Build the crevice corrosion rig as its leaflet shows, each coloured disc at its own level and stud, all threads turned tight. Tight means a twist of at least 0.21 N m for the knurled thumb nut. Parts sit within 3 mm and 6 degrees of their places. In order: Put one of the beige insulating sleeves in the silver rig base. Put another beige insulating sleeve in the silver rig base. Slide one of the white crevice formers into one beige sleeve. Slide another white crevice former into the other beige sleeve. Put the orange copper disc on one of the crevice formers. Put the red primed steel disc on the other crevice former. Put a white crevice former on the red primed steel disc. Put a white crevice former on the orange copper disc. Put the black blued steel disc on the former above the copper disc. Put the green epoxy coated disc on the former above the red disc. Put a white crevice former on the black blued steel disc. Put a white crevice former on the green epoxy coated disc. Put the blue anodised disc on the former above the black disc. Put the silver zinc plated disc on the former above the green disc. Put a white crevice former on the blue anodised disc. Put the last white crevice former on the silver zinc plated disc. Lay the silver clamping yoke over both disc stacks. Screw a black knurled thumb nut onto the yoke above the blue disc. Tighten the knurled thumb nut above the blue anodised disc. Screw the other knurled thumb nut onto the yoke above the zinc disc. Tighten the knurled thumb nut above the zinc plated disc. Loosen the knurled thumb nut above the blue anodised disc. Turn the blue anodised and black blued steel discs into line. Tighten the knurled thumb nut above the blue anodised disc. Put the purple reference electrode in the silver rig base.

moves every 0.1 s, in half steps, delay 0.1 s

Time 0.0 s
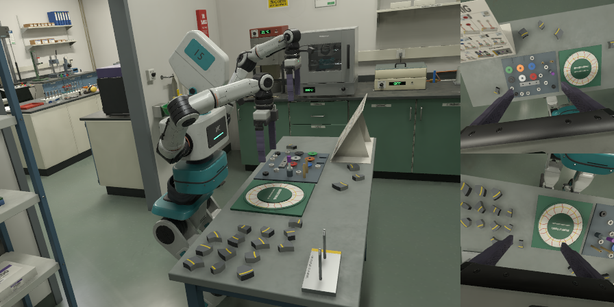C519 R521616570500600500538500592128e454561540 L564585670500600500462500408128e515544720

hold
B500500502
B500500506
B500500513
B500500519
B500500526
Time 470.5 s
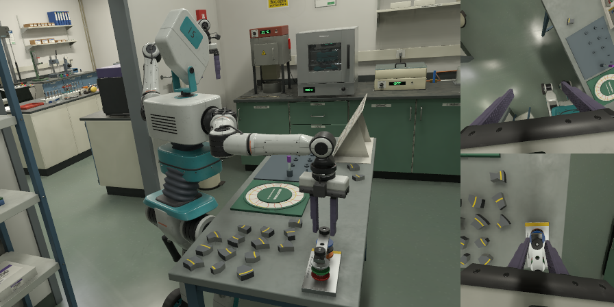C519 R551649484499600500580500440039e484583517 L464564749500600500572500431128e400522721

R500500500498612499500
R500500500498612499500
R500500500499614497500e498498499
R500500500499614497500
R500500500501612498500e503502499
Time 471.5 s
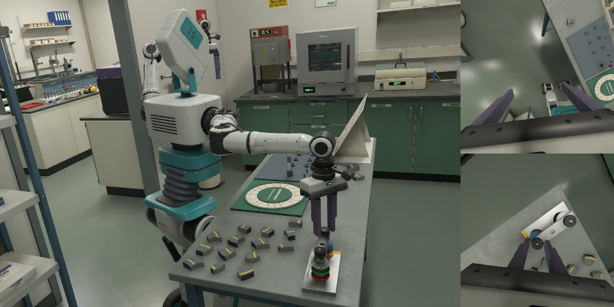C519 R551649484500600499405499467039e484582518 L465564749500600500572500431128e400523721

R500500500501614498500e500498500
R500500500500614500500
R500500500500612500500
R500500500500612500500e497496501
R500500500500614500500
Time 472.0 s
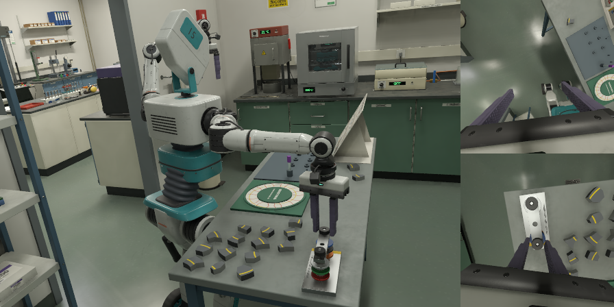C519 R551649484500600500435500576039e484580518 L465564749500600500572500431128e400523721

R500500500500614500500
R500500500500606500479e502494501
R500500500500576500500
R500500500500544500500
R500500500500518500500
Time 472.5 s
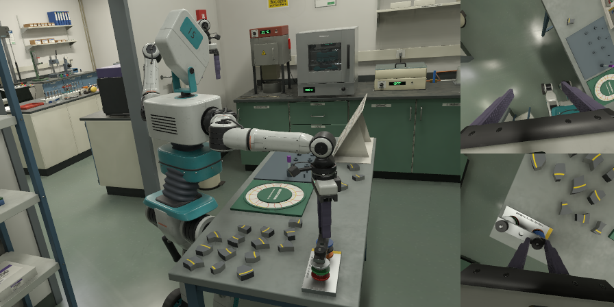C519 R551649484499600500510500599039e484578518 L464564749500600500572500431128e400523721

R500500500500504500500
hold
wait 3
R500500500500452500500e498508499
R500500500500404500500
R500500500500388500500
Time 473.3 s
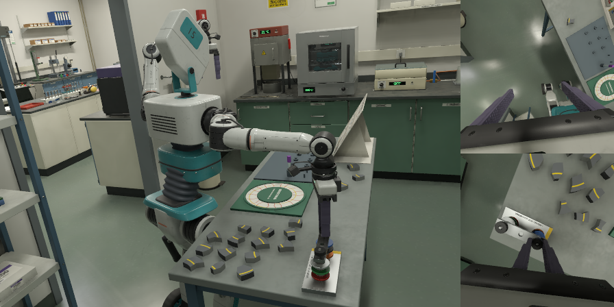C519 R551649484500600500497500600028e484579518 L465564749500600500572500431128e400523721

R500500500500388500500e501508498
R500500500500388500500
R500500500500386500500
R500500500500386500500e501510498
R500498500500386500500
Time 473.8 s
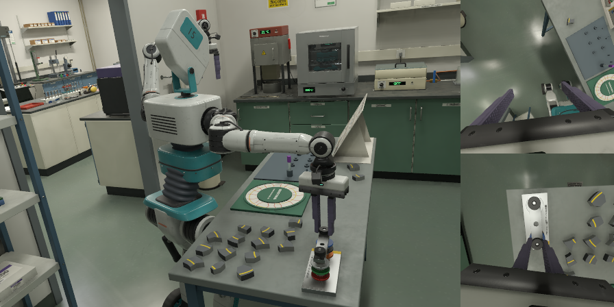C519 R551649484500600500411500545028e484580518 L465564749500600500572500431128e400523721

R500498500499388502500
R500498500499388502500e504504499
R500498500501386503500
R500498500501386503500
R500498500499386502500e504502499
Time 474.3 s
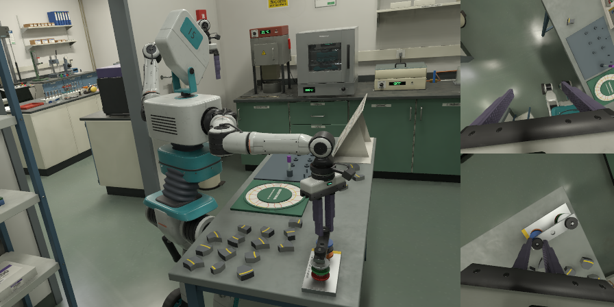C519 R551649484500600500418500442028e484582518 L464564749500600500572500431128e400523721

R500498500500386500500
R500498500500388500500
R500498500500388500500e503504499
R500498500499386502500
R500498500499386502500e504502499
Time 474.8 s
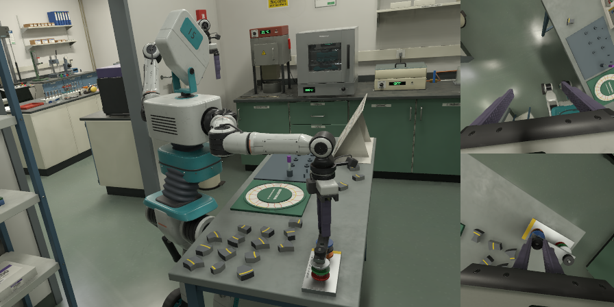C519 R551649484500600500513500401028e484583517 L465564749500600500572500431128e400523721

R500498500500386500500
R500498500500388500500
R500498500501388503500e502504501
R500498500501386503500
R500498500499386502500
